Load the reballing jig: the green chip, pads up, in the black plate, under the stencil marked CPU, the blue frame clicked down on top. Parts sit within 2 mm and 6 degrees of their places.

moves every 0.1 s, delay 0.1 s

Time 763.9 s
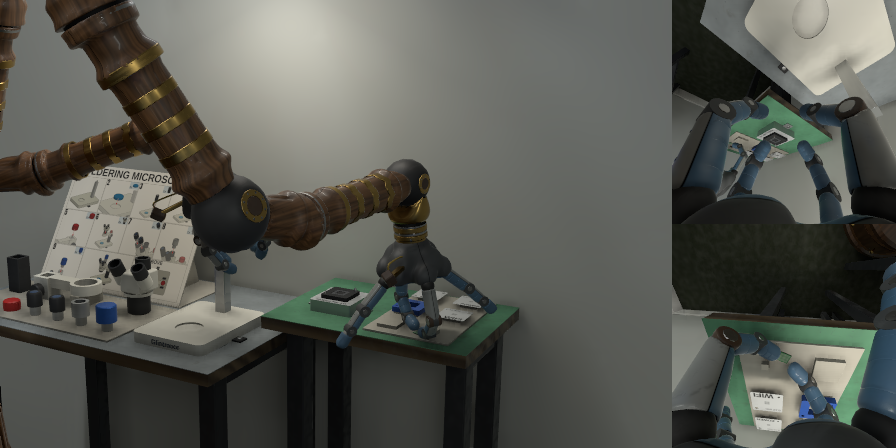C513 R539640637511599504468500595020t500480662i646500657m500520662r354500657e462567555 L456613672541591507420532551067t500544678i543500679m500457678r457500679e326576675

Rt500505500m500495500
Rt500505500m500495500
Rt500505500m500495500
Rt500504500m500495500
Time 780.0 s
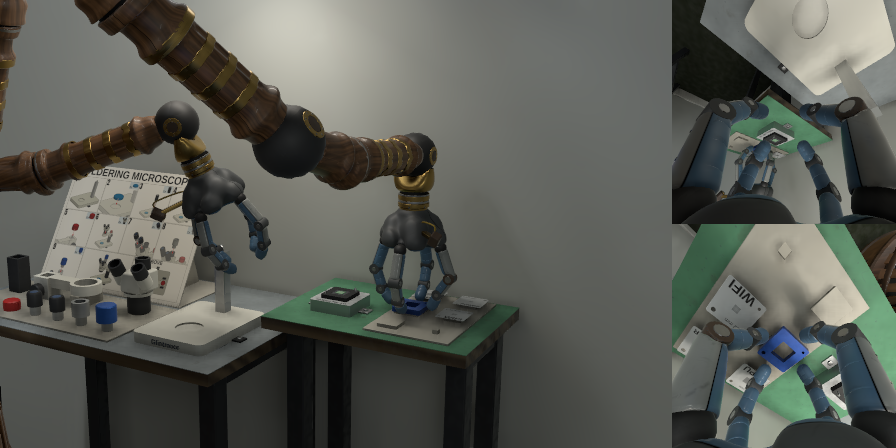C513 R537634668500600500412501548066t500457679i543500679m500543679r457500679e481545581 L455613672541591507420532551067t500544678i543500679m500457678r457500679e326575675

R499503499
hold
Rt500502500i497500500m500497500r502500500
Rt500508500i491500500m500492500r508500500
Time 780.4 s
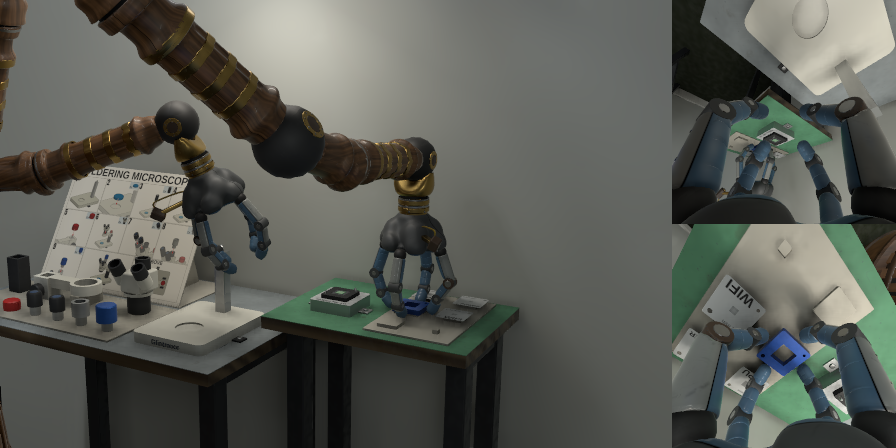C513 R537636668501600500412501548066t500457679i543500679m500543679r457500679e481545581 L456613672541591506420532551067t500544678i543500679m500457678r457500679e326575675

Rt500502500i496500499m500496499r504500499
Rt500512496i482500493m500483494r518500494
Rt500501500i496500500m500499500r501500500
Rt500506498i491500497m500492497r508500497
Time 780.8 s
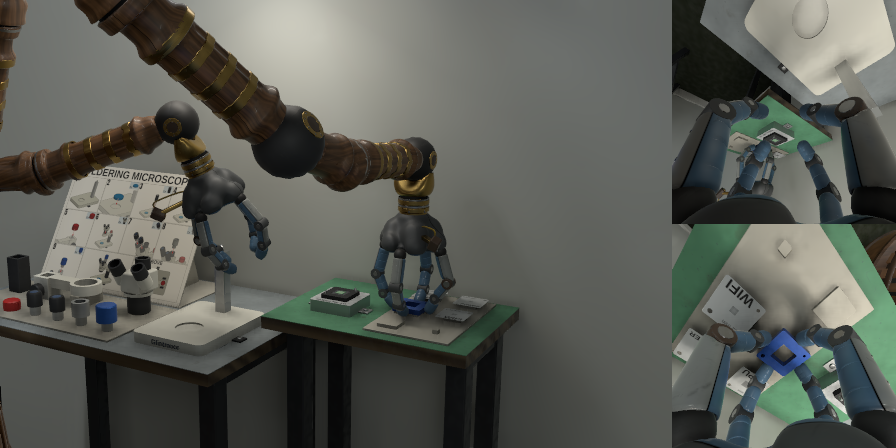C513 R537636668501600500412501548053t500463678i536500678m500536678r463500678e481545581 L456613672541591506420532551067t500544678i543500679m500457678r457500679e326575675

Rt500516493i476500489m500477489r524500489
Rt500527486i462500477m500462478r539500478
Rt500528485i460500476m500461477r540500476
R499497499r539500477
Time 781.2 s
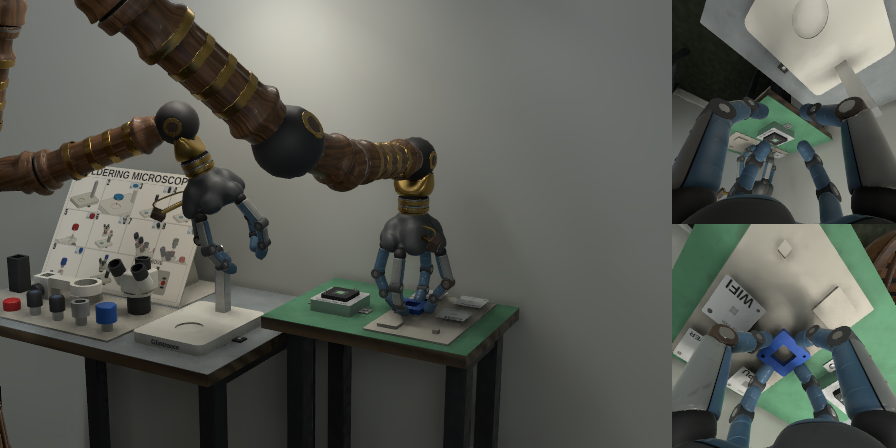C513 R537636668501600500412501548051t500464678i535500678m500535677r464500678e481545581 L456613672541591506420532551067t500544678i543500679m500457678r457500679e326575675

R499495499
R500491499
R500489498
R500490499
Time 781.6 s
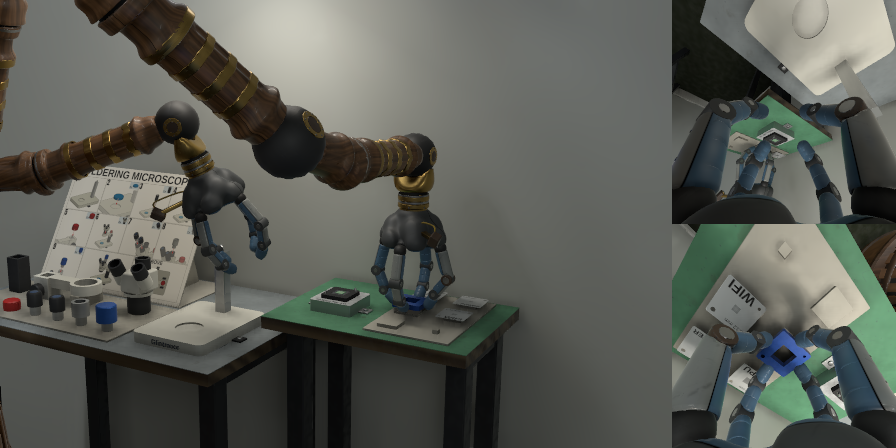C513 R538633668501600500412501548051t500464678i535500678m500535677r464500678e481545581 L456613672541591506420532551067t500544678i543500679m500457678r457500679e326575675

R499494499
R499496499
hold
hold
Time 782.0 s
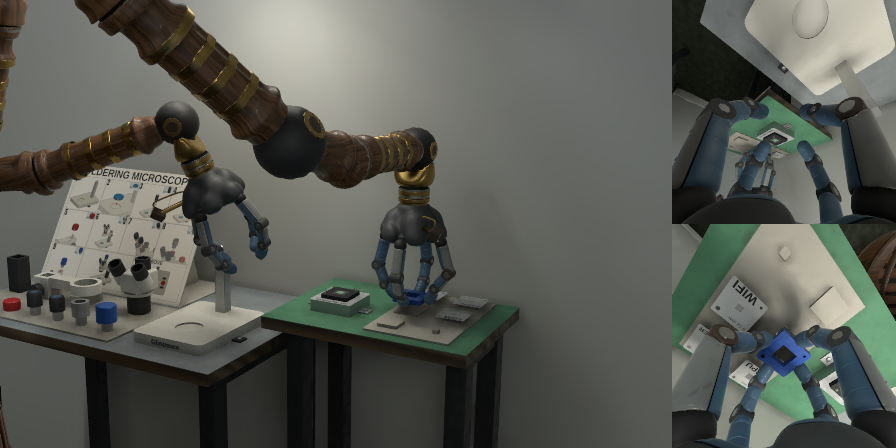C513 R538631667501600500412501548051t500464678i535500678m500535677r464500678e482545580 L455613672541591506420532551067t500544678i543500679m500457678r457500679e326575675

R499498497 L503500499t500498500i498500500m500501500r502500500
R499497493501500498500 L508500500501500501500t500496500i496500500m500504500r504500500
R500496484503500495500 L520502501502500502500r504500500
R502494474505500492500 L532504502502499503500t500496500i496500500r504500500
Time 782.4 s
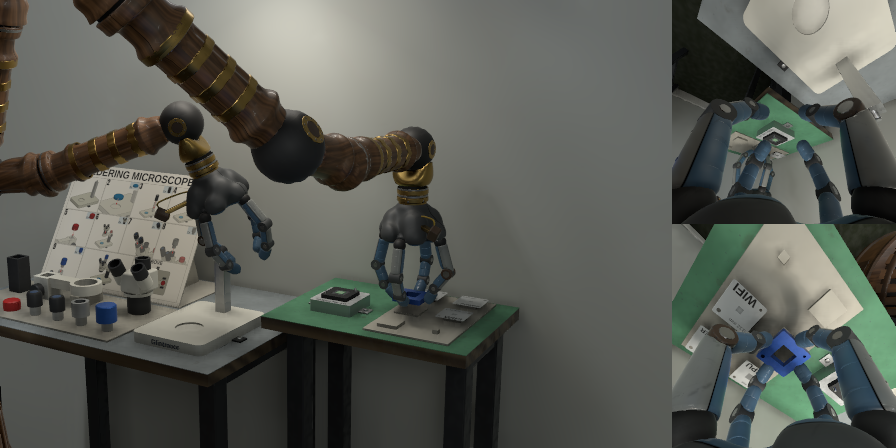C513 R538630666503600501412502548051t500464678i535500678m500535677r464500678e481547578 L458614672540592507420531551063t500541678i541500679m500459678r459500679e329576675

R502492466507500490500e482530449 L540505503503499503500t500498499i497500499m500503499r504500499
R501491461508500488500 L543505503503499503500t500490496i485500494m500514494r515500494
R500491461508500488500 L541506504503499503500t500499500i497500499m500502500r503500499
R500491463508500488500 L538505504503499503500t500493498i489500496m500510497r511500496
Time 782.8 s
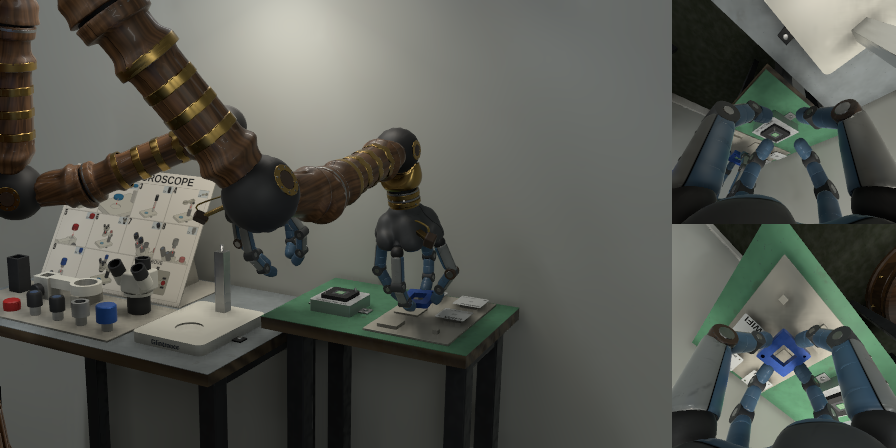C513 R539627651519597512413511549051t500464677i535500678m500535677r464500678e472560557 L476616674535593510418525551048t500534676i532500676m500467675r468500676e349581666

R501491465507500488500 L537505504504499503500t500504503i507500504m500494504r493500504
R501491467506500489500 L540505505504499502500
R501492468506500490500 L543506505504498502500
R500494474505501492500 L546506506504498503500
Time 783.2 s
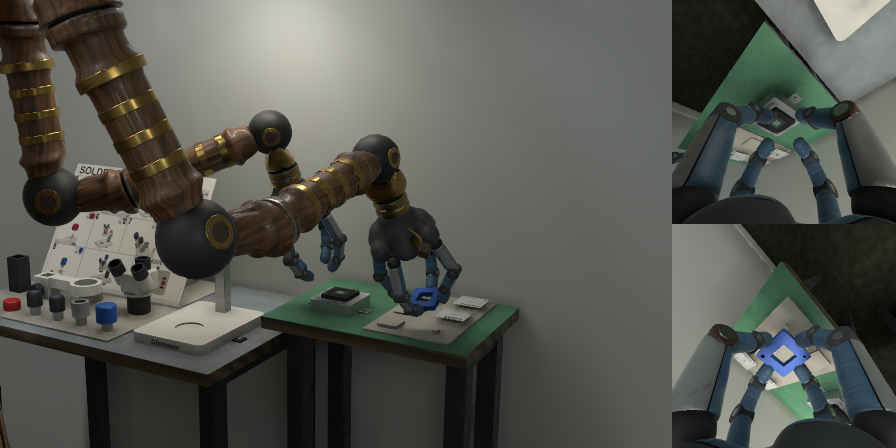C513 R540622635537590524416521551051t500464677i535500678m500535677r464500678e446575541 L496620676529594516416518551054t500537679i537500679m500463679r464500679e376581654

R500496483503501494500 L549507506504499504500t500501500
R500498491501500496500 L551507506504499504500
L552507507504498503500e558478482
L551507506504499503500
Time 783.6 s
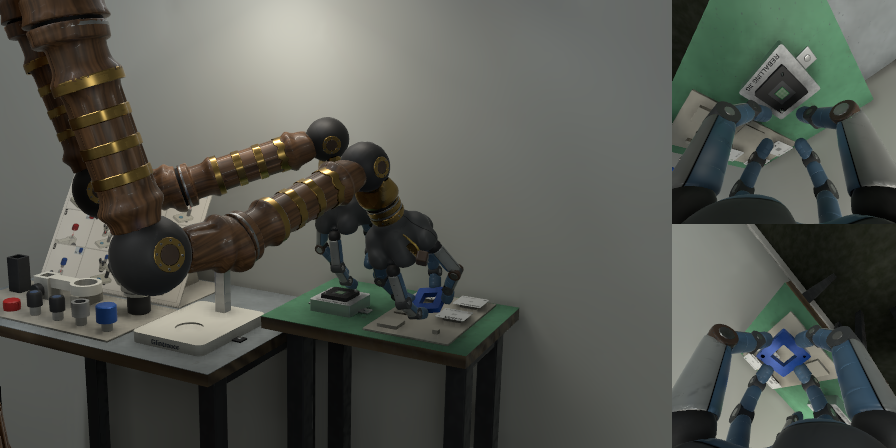C513 R541621630542587527418524551051t500464677i535500678m500535677r464500678e437578541 L519624679522595521414509550055t500538679i537500679m500463679r463500679e402573646

R498499500 L550507505504499503500
L548507506505499502500
L544508506504499502500
L532507505503499501500
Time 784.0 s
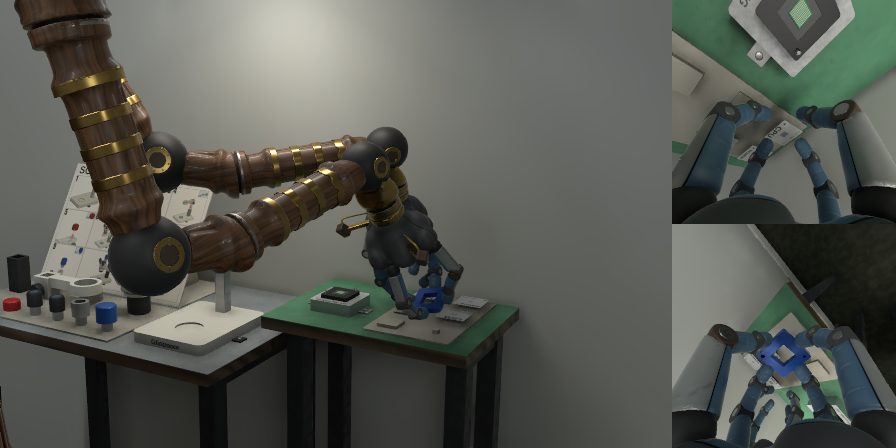C513 R541621630542587527418524552051t500464677i535500678m500535677r464500678e436578541 L539627681517595526413502549055t500538679i537500679m500463679r463500679e421563644

L518505503502500500500
L507503502
L501500501
L498500501
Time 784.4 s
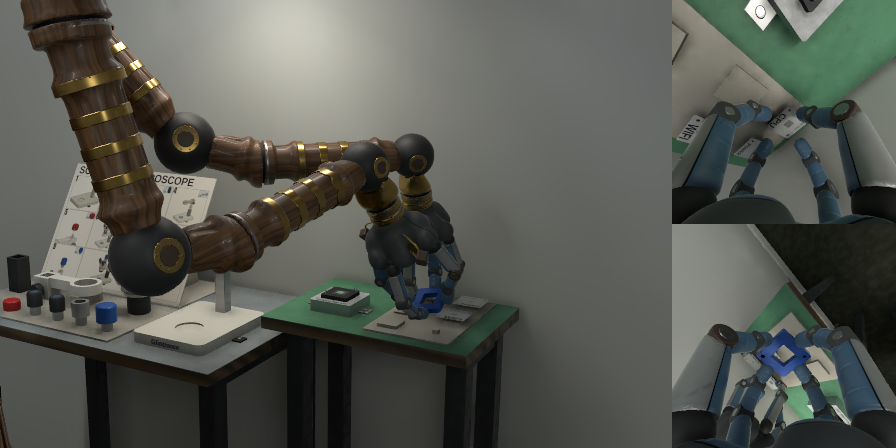C513 R541621630542587527418524552051t500464677i535500678m500535677r464500678e436578541 L546629682515595528413499548055t500538679i537500679m500463679r463500679e432555645

hold
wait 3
L499499501
R498499501
hold
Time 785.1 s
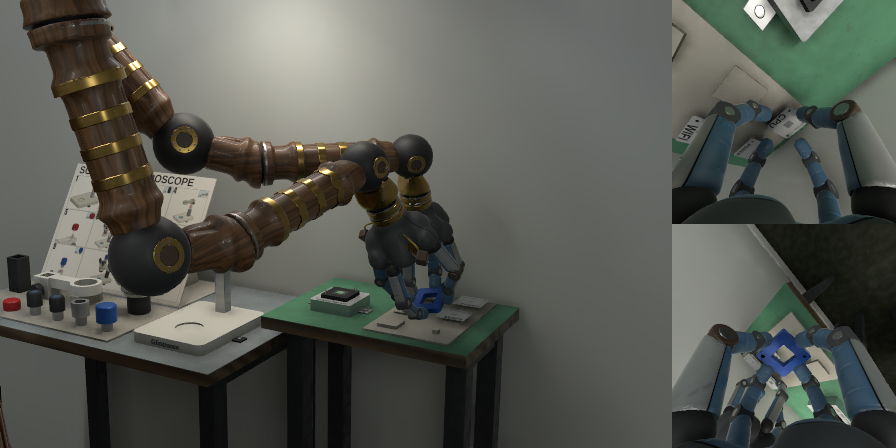C513 R541621630542587526418524552051t500464677i535500678m500535677r464500678e436578541 L546630682516595528413500549055t500538679i537500679m500463679r463500679e432555645

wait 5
Rt500526486m500462478r539501476
hold
L499500502
L499500503
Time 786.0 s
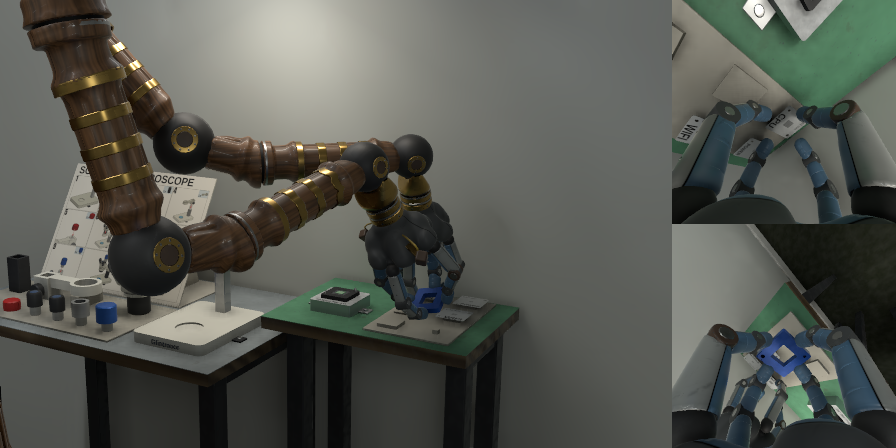C513 R541621630542587526418524552051t500465677i535500678m500535677r464500677e436578541 L546630682516595528413500549055t500538679i537500679m500463679r463500679e432555645

L500501503
L500504503
L499507503
L499509501
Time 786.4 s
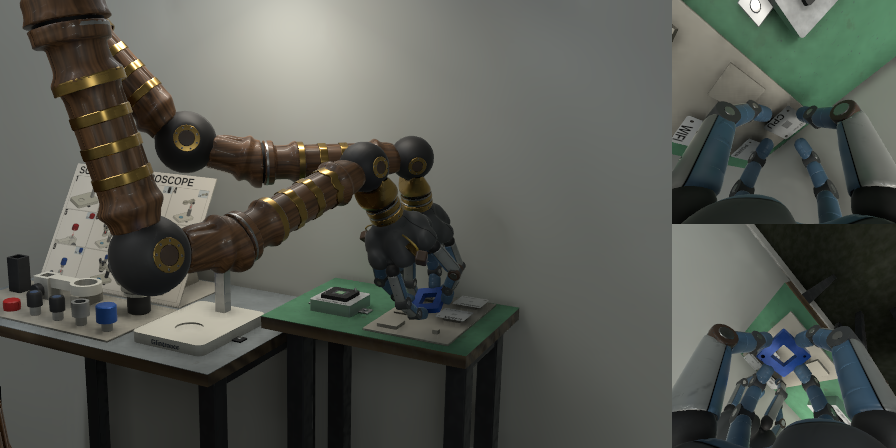C513 R541621630542587526418524552051t500465677i535500678m500535677r464500677e436578541 L547631683516595528413500549055t500538679i537500679m500463679r463500679e433554646

L499508500
L498505501
R499499501 Li503499501
Lt500495500i498499502m500505500r506500500
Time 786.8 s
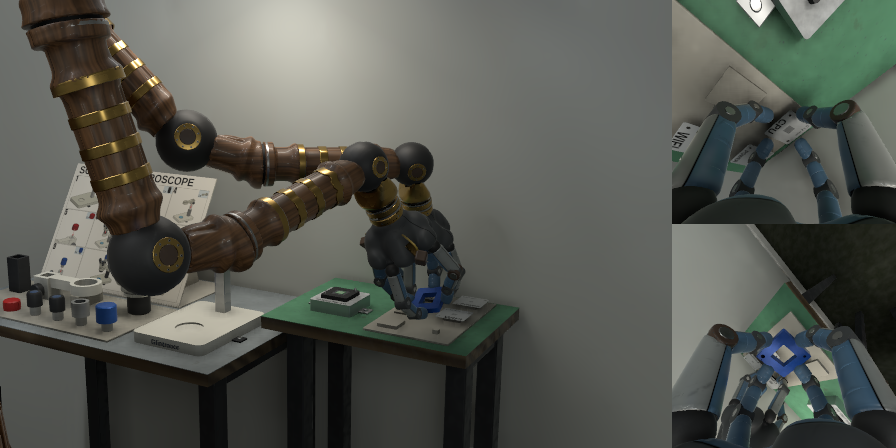C513 R541621630542587527418524552051t500465677i535500678m500535677r464500677e436578541 L547634683516595528413500549055t500538679i535501677m500463679r463500679e433554647

L499503502t500490500i493499502
Lt500495500i493499502m500506500
Lt500495500i498499502m500506500r506500500
Lt500497500i499500501m500506500
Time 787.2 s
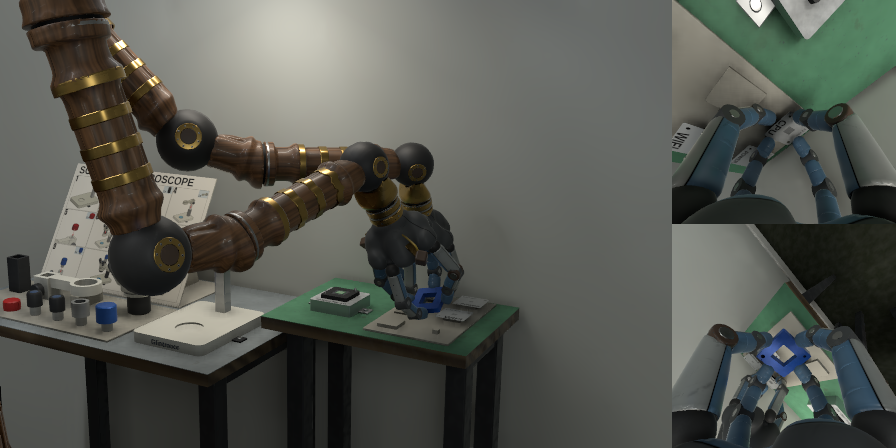C513 R541621630542587526418524552051t500465677i535500678m500535677r464500677e437578541 L547634683516595528413500549044t500530679i528500678m500467679r468500679e433554647

Lt500497499i499500499m500504498r504500498
Lt500495498i494500498m500508497r506500497
Li493500498m501507497r506500497
hold
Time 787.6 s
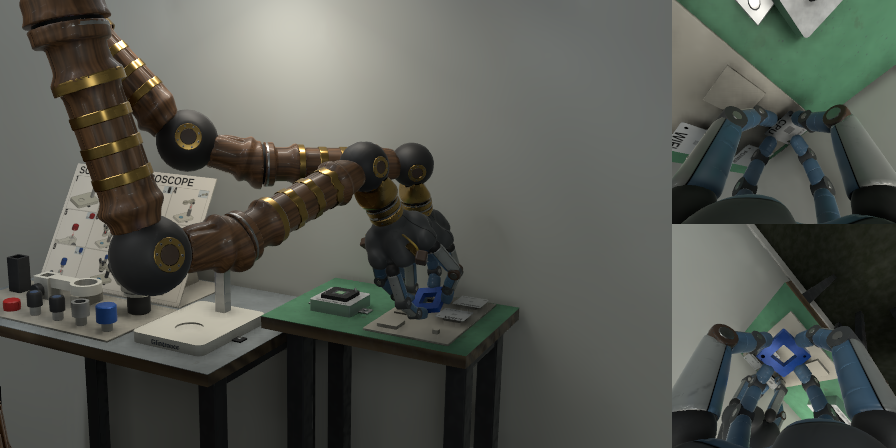C513 R541621630542587527418524552051t500465677i535500678m500535677r464500677e437578541 L547634684516595528413500549039t500528678i525500677m499470679r474500677e433554647

hold
Ri461501476m499462478r539500477
hold
L498499500
L498494500
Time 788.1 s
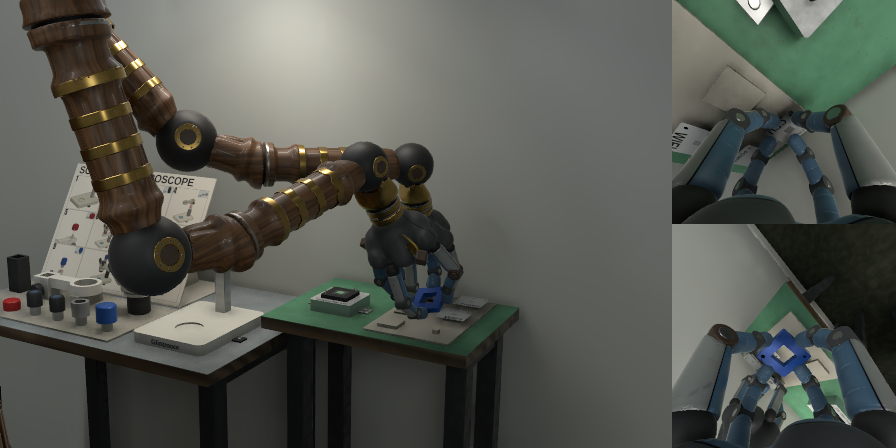C513 R541621630542587527418524552051t500465677i535500678m500535677r464500677e437578541 L547634684516595528413500549039t500528678i522500677m499470679r477500676e433554647

L498491501i500500499m501506498r499500501
L498492500i501500500m500505498r498500501
L499494500
hold
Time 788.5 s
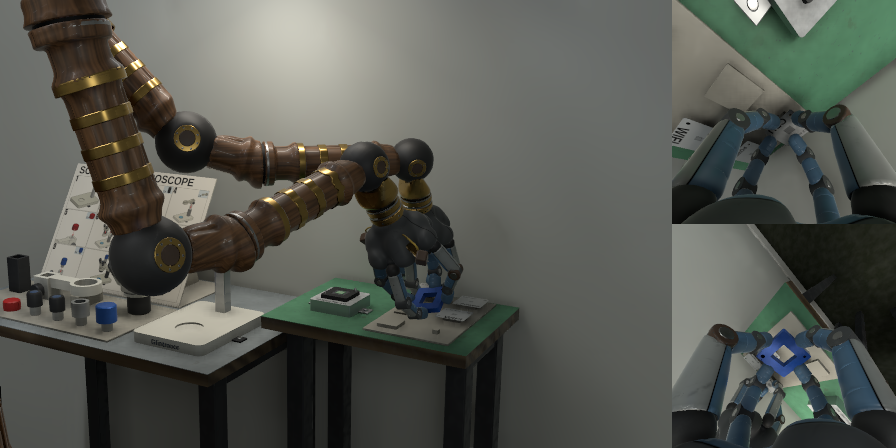C513 R541621630542587527418524552051t500465677i535500678m500535677r464500677e436578541 L547631684516595528413500549039t500528679i522500676m500470679r476500677e433555646

hold
hold
L495498499
L490497498
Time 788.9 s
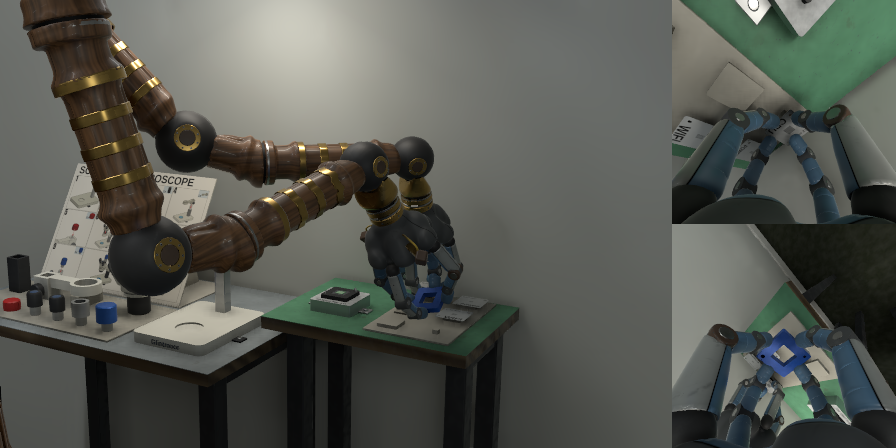C513 R541621630542587526418524552051t500465677i535500678m500535677r464500677e436578541 L547631684516595528413500549039t500528679i522500677m500470679r476500677e433554646

L478494496499500501500
L467491493498500501500e475519492
L457489490497500501500e466523491
L451488489
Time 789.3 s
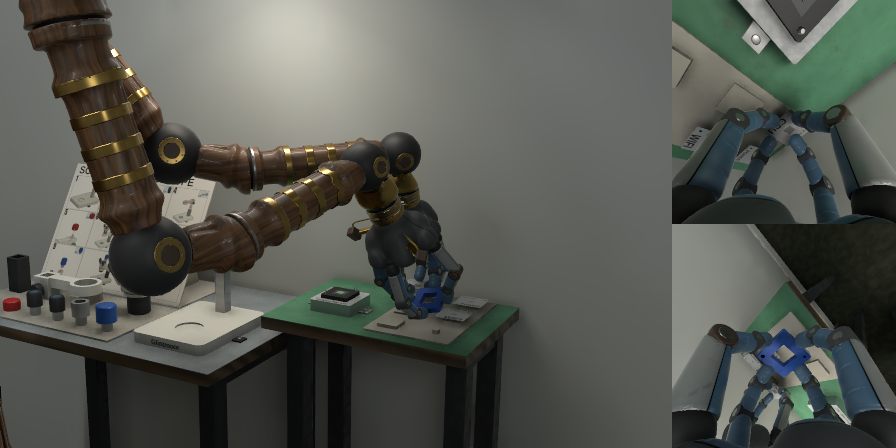C513 R541621630542587527418524552051t500465677i535500678m500535677r464500677e436578541 L538629681515595527413500549039t500528679i522500677m500470679r476500677e424561644

L449488489497499502500
L450489489497499503500
L452494490497500503500i499500500m500506498r501500500
L456501490497500502500m500507497r502500499
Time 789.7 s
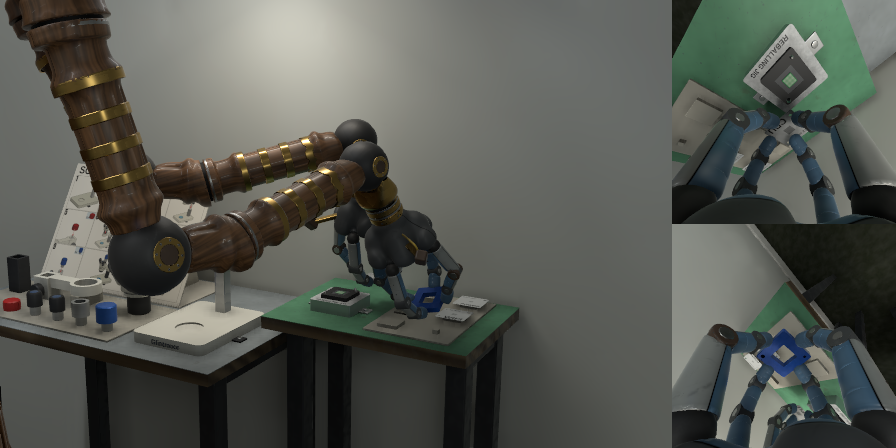C513 R541621630542587527418524552051t500465677i535500678m500535677r464500677e437578541 L517623676514596523413501548039t500528679i522500677m500470679r476500677e405572644

L467507493498500502500
L480510495
L490508498m500505498r499500500
L496504500499500501500i501500500
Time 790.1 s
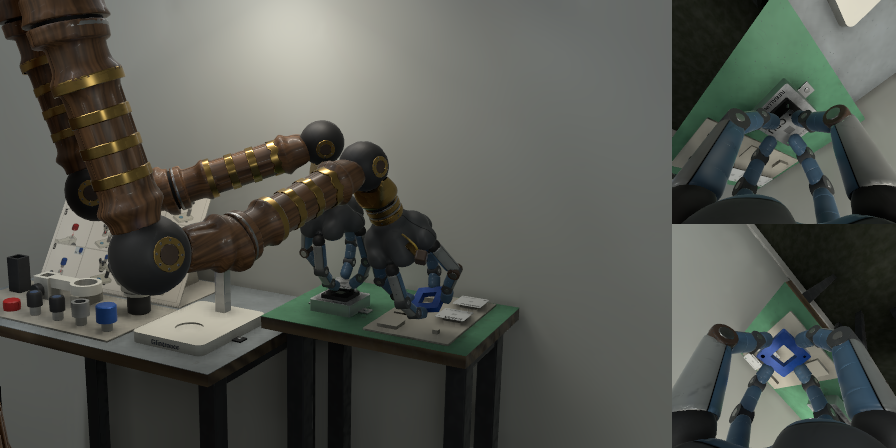C513 R541621630542587526418524552051t500465677i535500678m500535677r464500677e437578541 L502625673513597521413501549039t500529679i522500677m500470679r477500676e392577647

L499500500
hold
hold
hold
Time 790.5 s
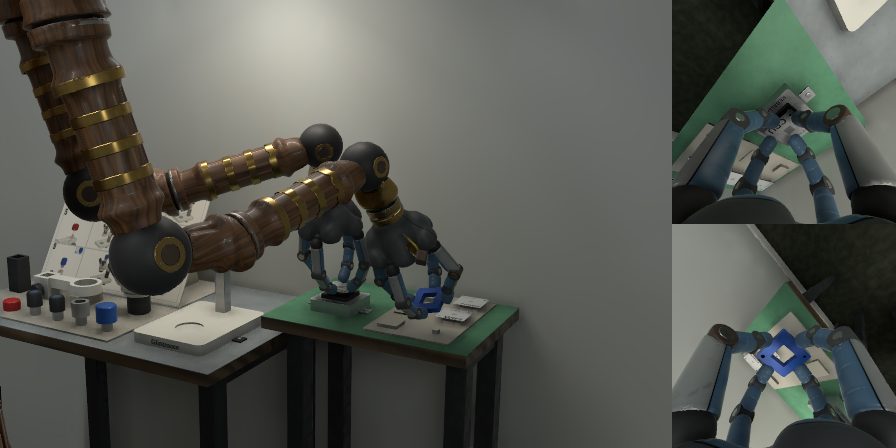C513 R541621630542587526418524552051t500465677i535500678m500535677r464500677e437578541 L502626673512597520413501549039t500528679i522500677m500470679r476500677e391577647

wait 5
L499500500
hold
L499502499
L499504499
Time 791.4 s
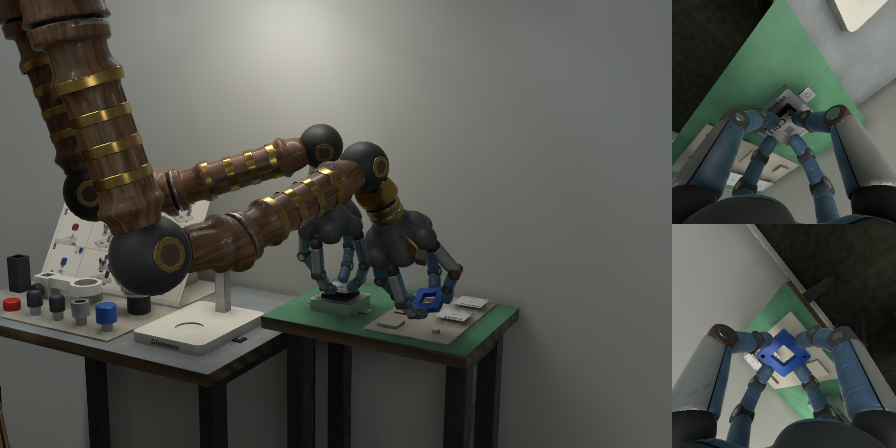C513 R541621630542587526418524552051t500465677i535500678m500535677r464500677e437578541 L502627673512597520413500549039t500528679i522500677m500470679r476500677e391577647

L499504500
L499503500
hold
hold
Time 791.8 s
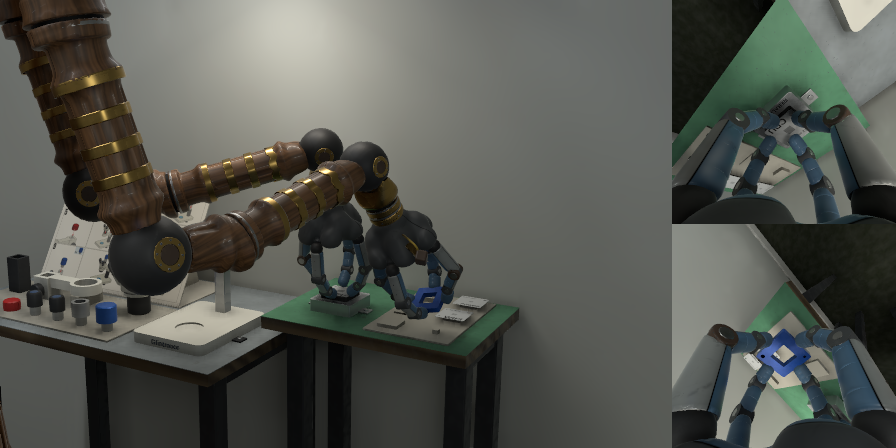C513 R541621630542587526418524552051t500465677i535500678m500535677r464500677e437578541 L502629672512597520413500549039t500528679i522500677m500470679r476500677e391577647

hold
Lt500498499i502500500m500503498r498500500
Lt500504500i508500502m500498499r492500502
Lt500510500i515500502m500492500r486500502
Lt500512500i516500502m500489500r485500502
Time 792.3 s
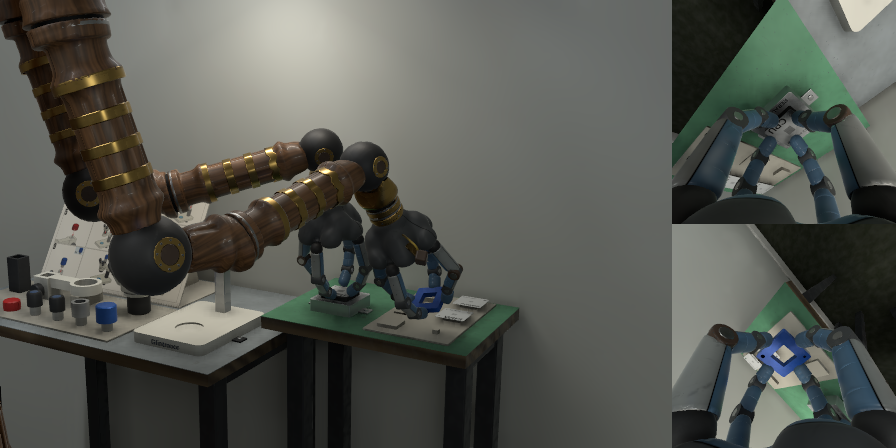C513 R541621630542587526418524552051t500465677i535500678m500535677r464500677e437578541 L502629672512597520413500549044t500532679i529500678m500468678r470500678e391577647

hold
hold
hold
hold
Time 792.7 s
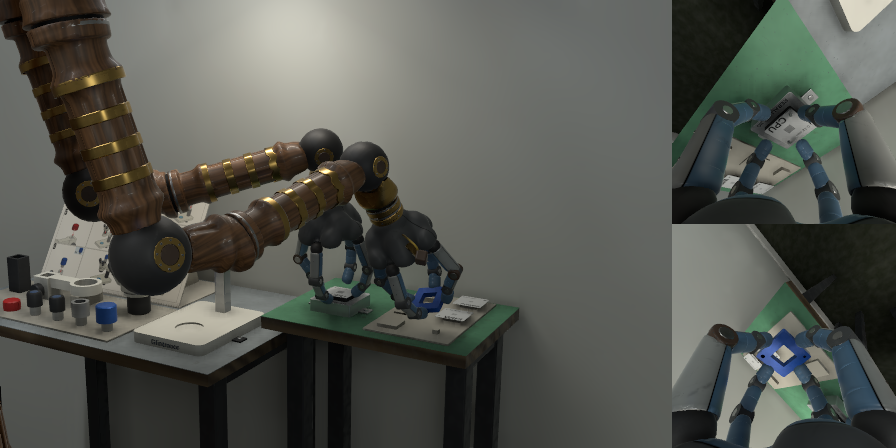C513 R541621630542587526418524552051t500465677i535500678m500535677r464500677e437578541 L502629672512597520413500549062t500541679i540500679m500459679r459500679e391577647

R498498501 L498497500
R497497502 L496492500499500500500
R492496509499500502500 L489484500499500499500
R484496520497500505500 L479474501499500496500
R476497529495500508500 L468471500497501494500
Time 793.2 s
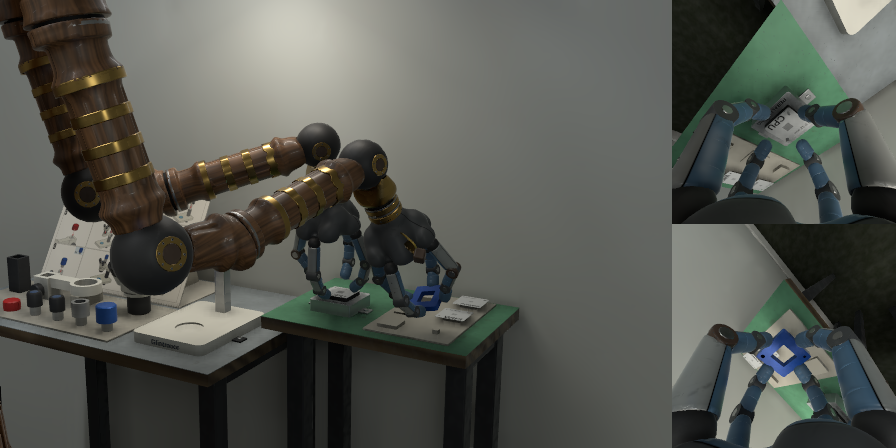C513 R539620632541587526417523551051t500465677i535500678m500535677r464500677e438578541 L500625672512597519413501549062t500541679i540500679m500459679r459500679e389578648

R470499537493500510500 L457475500496501493500
R468501541493500511500 L452479500496501492500
R467501542493500511500 L450482500496501492500
R467501541493499512500 L449487500496501492500
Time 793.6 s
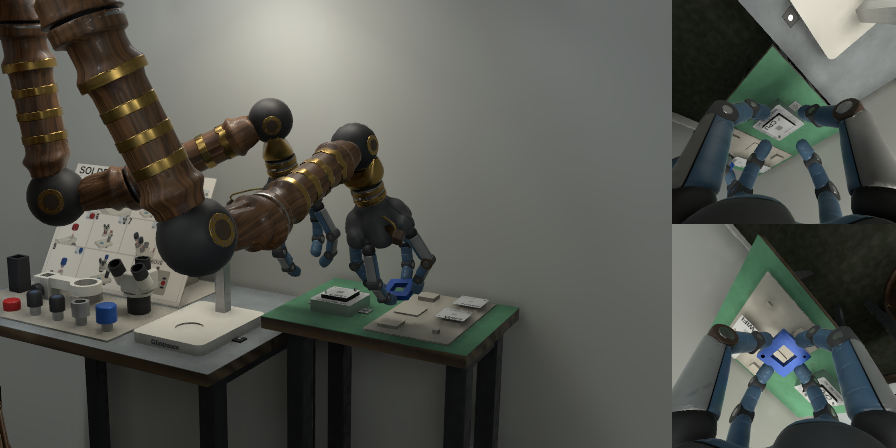C513 R527620647529594517415516550051t500465677i535500677m500535677r464500677e454572547 L483614672524596515414514550062t500541679i540500679m500459679r459500679e369582657

R467502542493499512500 L450494500496502492500e432495524
R468504541493500511500 L454501499496502492500e435491515
R469506539494500511500 L462506498496501494500e443488511
R474508532496500510500 L473507498497500496500e460489509
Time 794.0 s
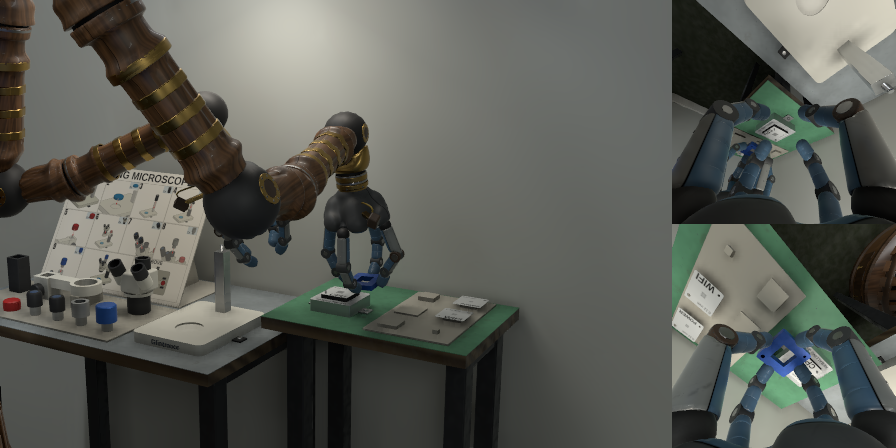C513 R513622665512599506413508549051t500465677i535500677m500535677r464500677e467563564 L463610672536593509418527550062t500541679i540500679m500459679r459500679e339580668

R482510522497499507500t500525487r540501476 L485506499498500498500
R490509511499499504500 L494504499499501499500
R497504503
hold
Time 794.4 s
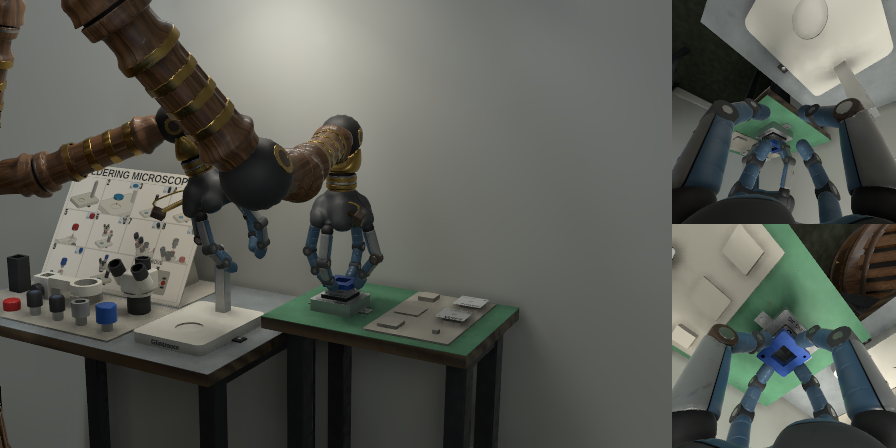C513 R503627676501600500412501548051t500465677i535500677m500535677r464500677e470557577 L455613672540591506419532550062t500541679i540500679m500459679r459500679e327576671

L499499498
R499499499
R499499499500500500500
hold
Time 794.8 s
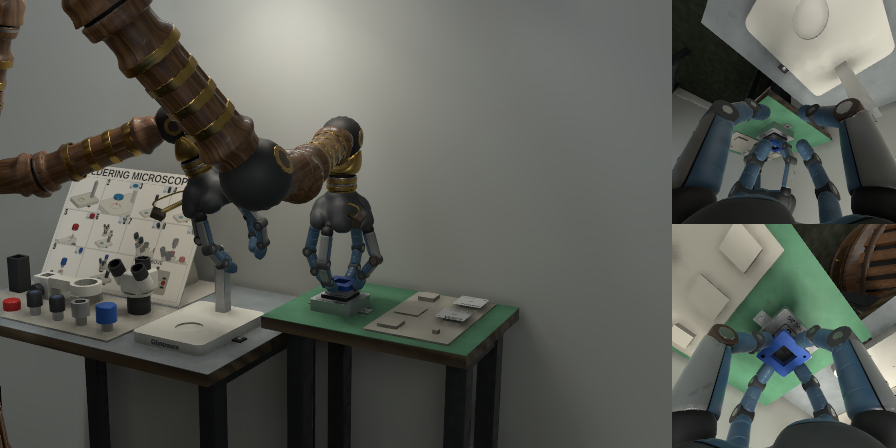C513 R503627677501600501412501548051t500465677i535500677m500535677r464500677e470557577 L455613672540591506420532550062t500541679i540500679m500459679r459500679e326576671

R500499499
hold
R500499498 L500499497
R501499497
L500499498
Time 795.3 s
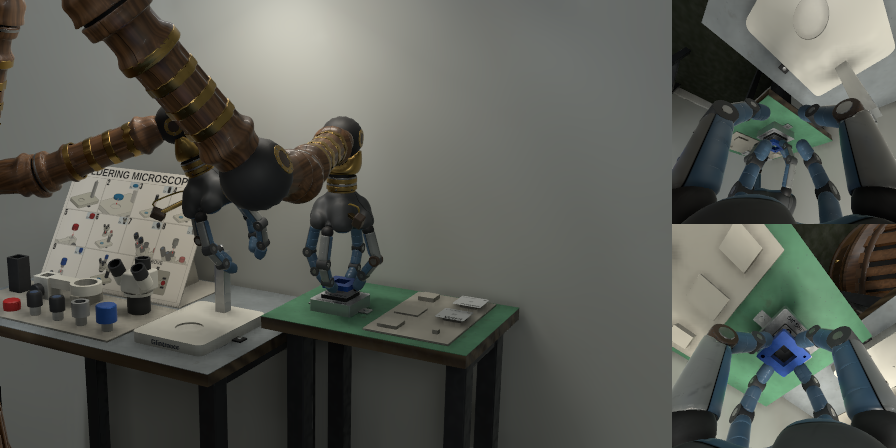C513 R504627676501600500412501548051t500465677i535500677m500535677r464500677e470557577 L455613671540591506420532550062t500541679i540500679m500459679r459500679e326576671

hold
R499499499
hold
R499499499
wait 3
R499499499
R498499499
R498501499499500500500
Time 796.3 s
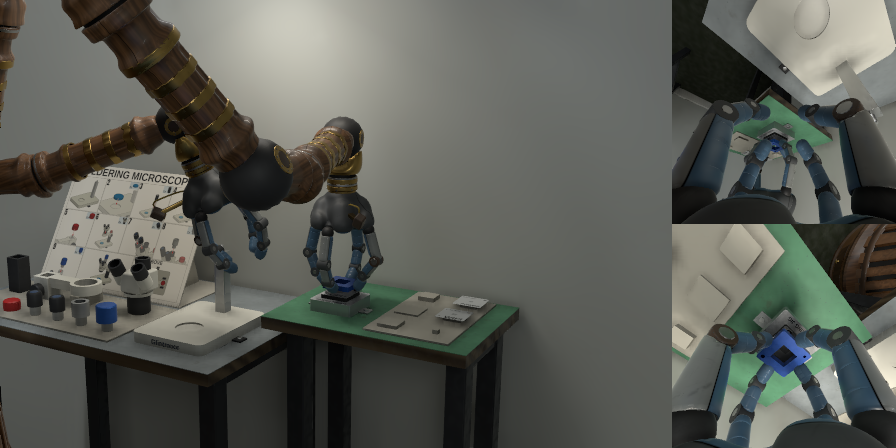C513 R504627676501600500412501548051t500465677i535500677m500535677r464500677e470557577 L456613671540591506420532550062t500541679i540500679m500459679r459500679e327576671

R498503499
R499504499
R499505499
R499504499
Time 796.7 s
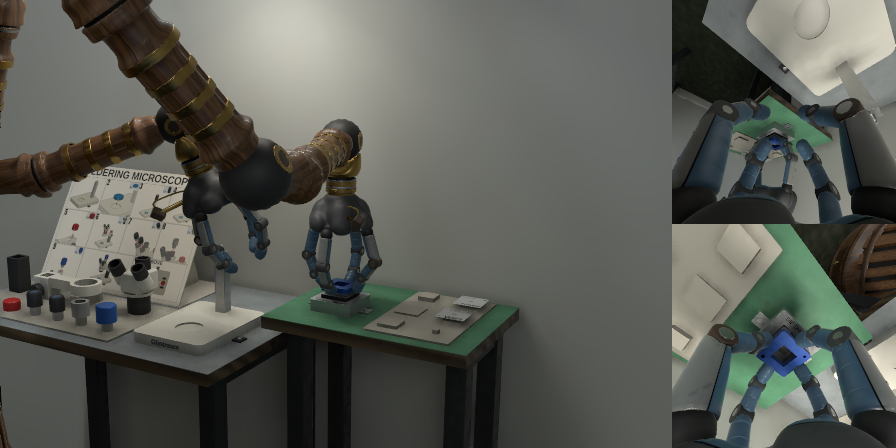C513 R503629676501600499412501548051t500465677i535500677m500535677r464500677e469557578 L456613671540591506420532550062t500541679i540500679m500459679r459500679e327576671

R499503499
R499504499
R499506499
R499508499
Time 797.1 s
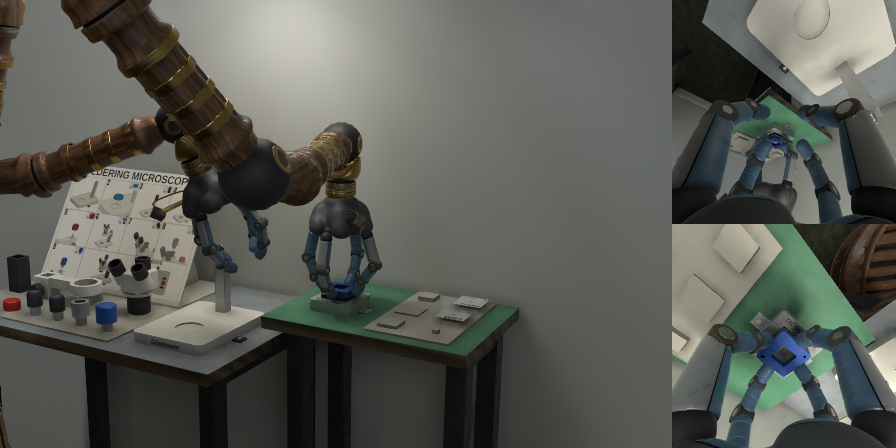C513 R503630676501600499412501548051t500465677i535500677m500535677r464500677e469557578 L455613671540591506420532550062t500541679i540500679m500459679r459500679e327576671

R499510499
R499511499t500526486i461500477m500462478r538500478
R499511499
hold
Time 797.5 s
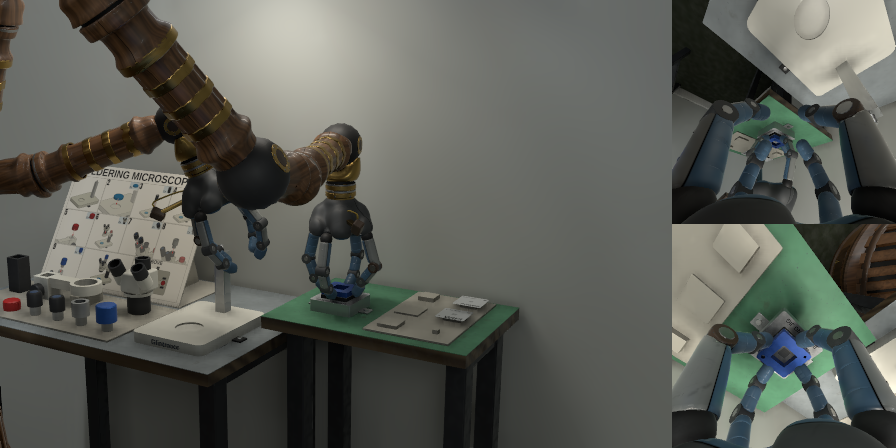C513 R503630676501600500412501548051t500465677i535501677m500535677r465501677e469557578 L455613671540591506420532550062t500541679i540500679m500459679r459500679e327576671

hold
R499510499
R499509499
R499505499
R499502499
R499499499
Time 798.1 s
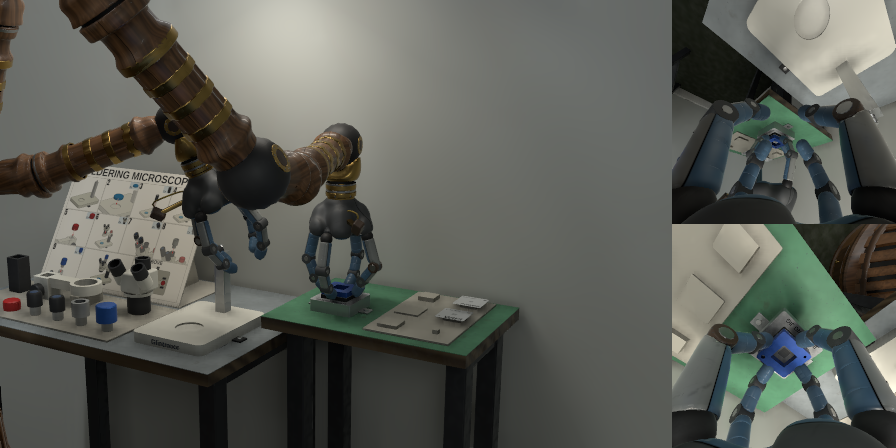C513 R503630676501600499412501548051t500465677i535501677m500535677r465501677e469557578 L455613671540591506420532550062t500541679i540500679m500459679r459500679e327577671

R499497499
R499496499
hold
hold
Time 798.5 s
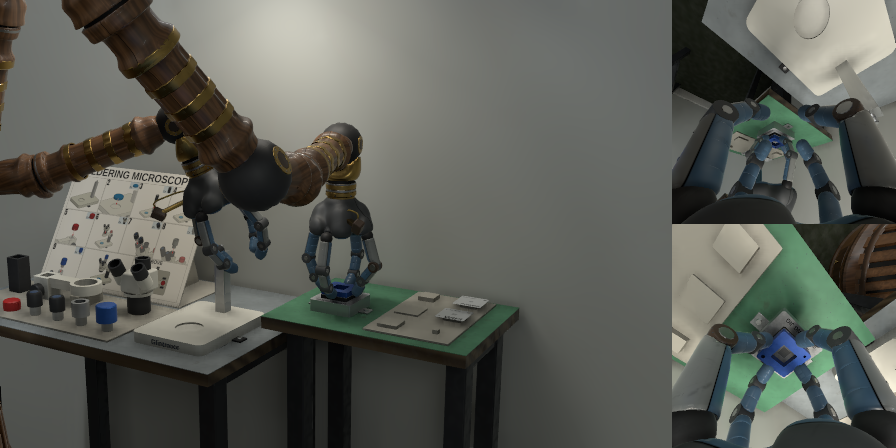C513 R503630676501600499412501548051t500465677i535500677m500535677r464500677e469557578 L456613671540591506420532550062t500541679i540500679m500459679r459500679e327577671

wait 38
Rt500525487i463499478m501463479r537500479
Rt500512495i481500492m500481492r519500492
Rt500499500i499500500m500499500r501500500
Ri501500500m500501500r499500500
Rt500499499i501500499m500501499r499500499
